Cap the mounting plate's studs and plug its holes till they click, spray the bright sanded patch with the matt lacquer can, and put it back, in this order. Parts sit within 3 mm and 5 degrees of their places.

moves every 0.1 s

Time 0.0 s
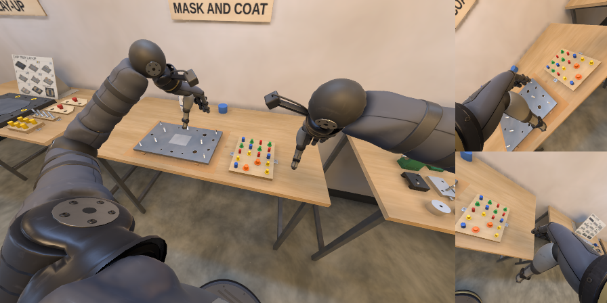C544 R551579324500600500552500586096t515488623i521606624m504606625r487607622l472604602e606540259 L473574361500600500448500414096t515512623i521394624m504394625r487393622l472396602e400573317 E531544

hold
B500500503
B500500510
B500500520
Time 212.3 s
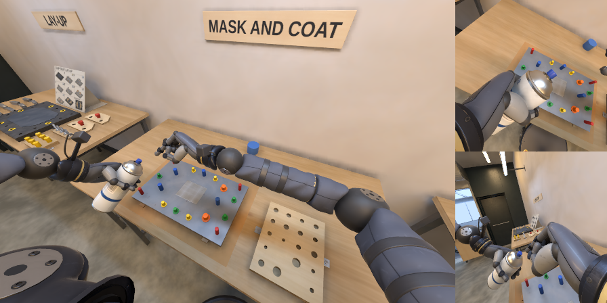C541 R450582333410542489468454583000t521544580i517547624m506543575r490540566l477539559e572582288 L424608327571569484519460411023t515477621i519435621m504443623r487437621l472418609e369530243 E518541

R550499488495507492500e542514482 L521493542507495495500l500502500
R552498486496507491500 L522493544508494494500
R552497485496507491500 L521493544509493494500
R552498485495506491500 L521494544510492493500
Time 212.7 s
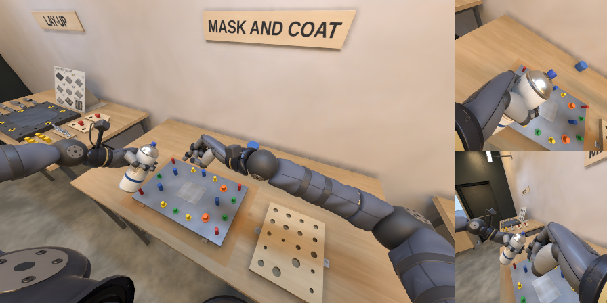C541 R470582329414551495472463589000t521544580i517547624m506543575r490540566l477539559e590587279 L432606344577563496523467408023t515477621i519435621m504443623r487437621l472418609e368537256 E518541

R553498486495506491500 L521494545511492492500t505450476l500503500
R551498487496507491500 L521494543511492492500
R548498487496506491500 L519495540510493493500
R545498487496505492500 L517495538510493493500t505451477l500504501
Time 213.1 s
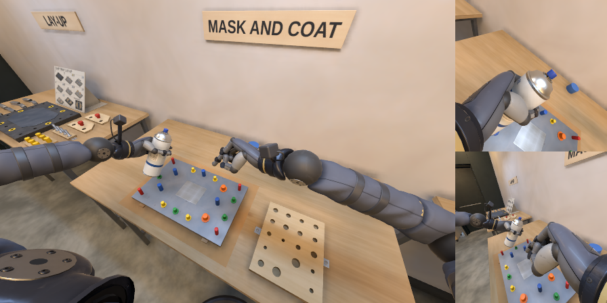C541 R494581322422563500478473594000t521544580i517547624m506543575r490540566l477539559e607580270 L442604365584551515530479407023t514477620i519435621m504443623r487437621l473419609e369547269 E518541

R543498488496505492500 L516495537510492493500
R543498489496506492500 L517495537510492493500
R542498489497506492500 L519496541510493493500l500502500
R540499489497505492500 L521496544511492493500e519558524
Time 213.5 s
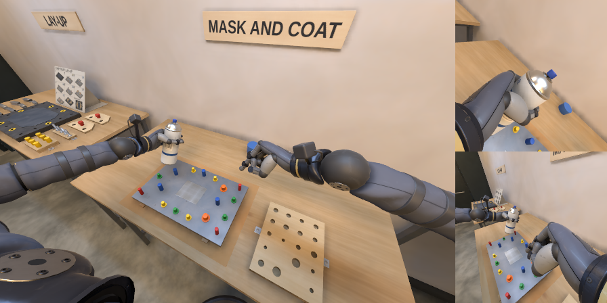C541 R513581318430572504484480597000t521544580i517547624m506543575r490540566l477539559e620572259 L451602383587538530537489408023t514477621i519435621m504444623r487437621l472419609e373564280 E518541

R532499492497504494500 L522497546511491492500e527565524
R521499495498503496500 L521499546510491492500l500503500
R510499497 L522497547510492492500
L522498546510492493500
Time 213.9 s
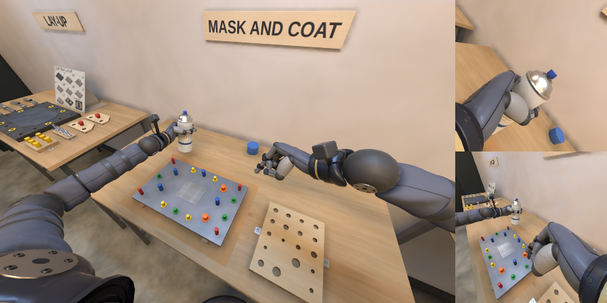C541 R521581316434575504487483598000t521544580i517547624m506543575r490540566l477539559e625568252 L460602403587521545547497412023t514477620i519435621m504444623r487437621l472420609e387590290 E518541

L523497546509493494500t505450477l499504501
L523497546508494495500
L522498543507494495500
L520501538506495496500
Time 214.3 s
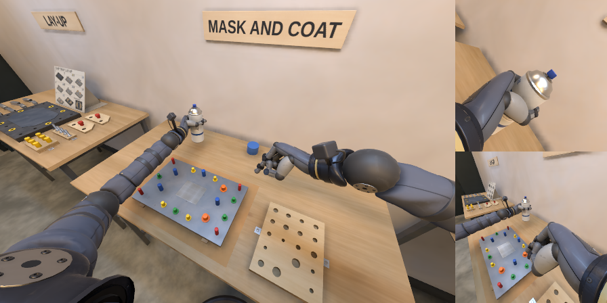C541 R521581316434575504486483598000t521544580i517547624m506543575r490540566l477539559e625568252 L469602423584508554554502416023t514477621i519435621m504444623r487437621l472420609e410604301 E518541

R500500499 L517507530504497498500
L513512524
L510518519
L508520516
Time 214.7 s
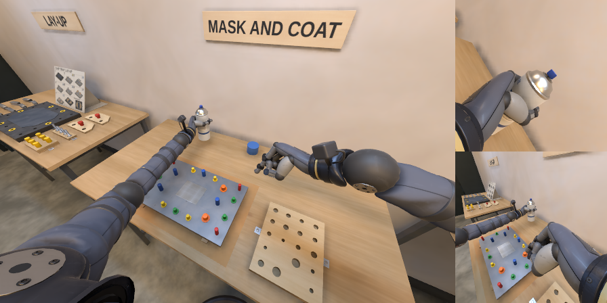C541 R521581316434575504486483598000t521544580i517547624m506543575r490540566l477539559e625568252 L474609433583505555555503416023t514477621i519435621m504444623r487437621l472420609e425604309 E518541

L507521512
L505519509
L503516506
L502512505
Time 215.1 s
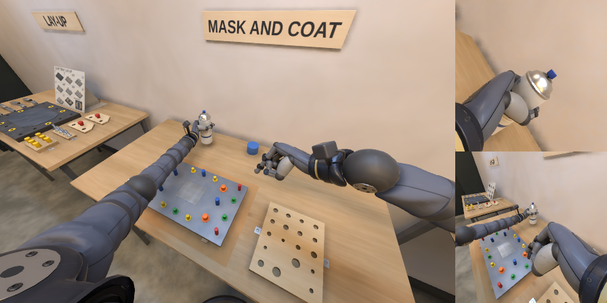C541 R521581316434575504486483598000t521544580i517547624m506543575r490540566l477539559e625568252 L476616436583505555555503417023t514477621i519435621m504444623r487437621l472420609e434601313 E518541

L502507503t504450477l500503500
hold
hold
R500499499500500499500 L499498499
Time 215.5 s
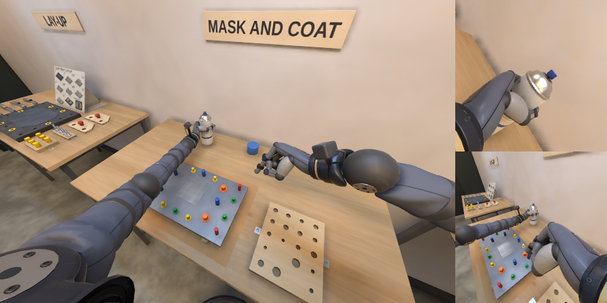C541 R521581316434575504486483598000t521544580i517547624m506543575r490540566l477539559e625568252 L477619437583505555555503417023t514477621i519435621m504444623r487437621l472420609e437600315 E518541

hold
R500500499500500500500
R500500499
hold
hold
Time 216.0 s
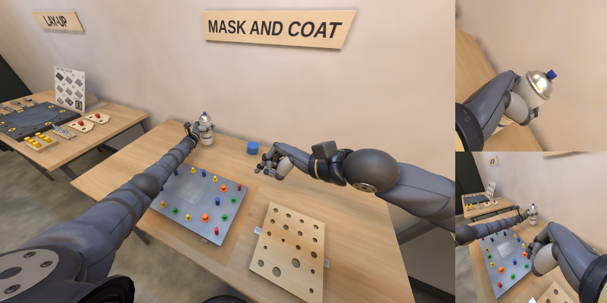C541 R521581316434575504486483598000t521544580i517547624m506543575r490540566l477539559e625568252 L477619437583505555555503417023t513477620i519435621m504444623r487437621l472420609e437600315 E518541

L500497499
hold
L500498499
Lr501507498l499504501
hold
L500499499
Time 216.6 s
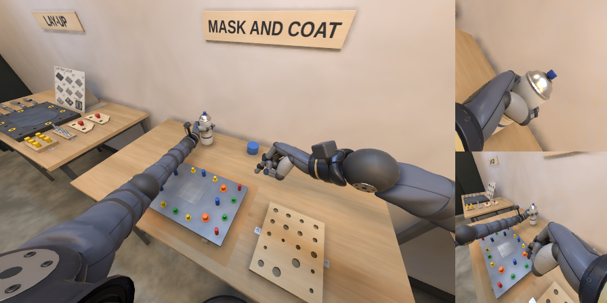C541 R521581316434575504486483598000t521544580i517547624m506543575r490540566l477539559e625568252 L477618437583505555555503417023t514477621i519435621m504444623r487437621l472420609e436600314 E518541

L500501498500500500500
L500504498501500499500
L501505498
L501505499
